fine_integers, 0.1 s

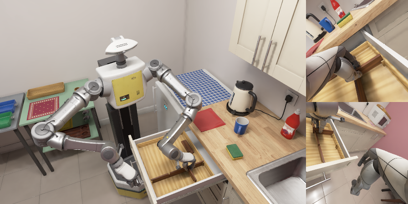R 614 -252 941, 0 0 -100, 90 44 0, 33, tips 14 17 124, 16 85 125, 7 47 80, -11 43 71. L 654 111 819, 3 3 -100, -19 -98 -3, 3, tips 17 -39 134, 26 -58 136, 7 -59 135, -11 -47 60. Base. Camera 1227 -428 1955, -69 38 -61, 52 85 -6
61413,-25207,94078,-16594,-26649,67,3263,1398,1696,12420,1611,8453,12527,654,4705,8002,-1077,4327,7122,65377,11054,81851,-30974,2935,-388,345,1664,-3904,13429,2578,-5849,13606,714,-5888,13535,-1080,-4710,6027,0,0,0

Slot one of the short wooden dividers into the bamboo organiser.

61418,-25218,94072,-16595,-26649,68,3267,1404,1683,12371,1612,8385,12480,655,4706,8012,-1075,4327,7132,65417,11111,81203,-30979,2932,-389,33,1463,-5210,12949,2418,-5078,13270,659,-5323,13275,-1078,-4640,6059,2,0,-3
